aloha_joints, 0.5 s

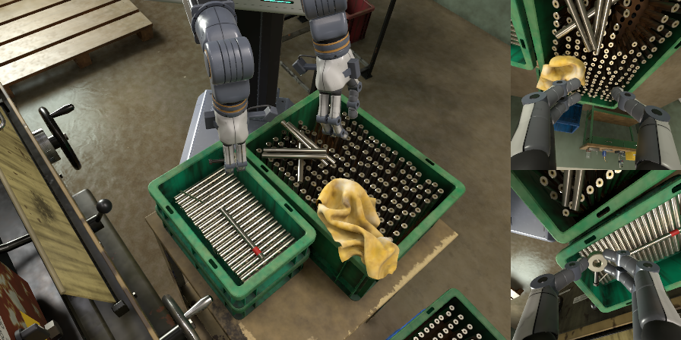R joints -23 93 220 0 -93 4, 641 76 958, 0 0 -100, 95 32 0, 19, tips 0 -18 144, 12 18 146, -12 18 146. L joints 4 100 69 -18 -86 -33, 582 288 1032, 21 33 -92, -88 47 -3, 44, tips 0 31 145, 12 -30 146, -12 -30 146. Torso joints 659. Camera 1119 163 1617, -56 -5 -82, -12 99 3
[0.078, 1.753, 0.069, -0.318, -1.504, -0.577, 0.35, 0.000, 0.031, 0.145, 0.012, -0.030, 0.146, -0.012, -0.030, 0.146, -0.396, 1.624, 0.220, -0.002, -1.624, 0.068, 0.15, 0.000, -0.018, 0.144, 0.012, 0.018, 0.146, -0.012, 0.018, 0.146, 0.659]

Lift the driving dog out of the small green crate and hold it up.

[0.058, 1.741, 0.055, -0.356, -1.464, -0.809, 0.35, 0.000, 0.031, 0.145, 0.012, -0.030, 0.146, -0.012, -0.030, 0.146, -0.402, 1.633, 0.207, -0.001, -1.635, 0.455, 0.04, 0.000, 0.009, 0.130, 0.012, -0.004, 0.136, -0.012, -0.005, 0.136, 0.659]
